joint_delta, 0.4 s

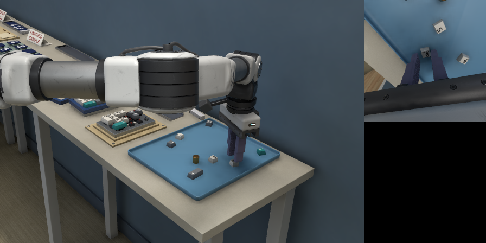R joints 47 97 -104 89 -82 76 -135, 797 -39 37, -1 0 -100, 8 100 0, 22. Torso joints 627. Base. Camera 225 -798 593, 43 78 -45, 88 -47 3

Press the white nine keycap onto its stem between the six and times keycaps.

R496492493496493493501500 B500500500
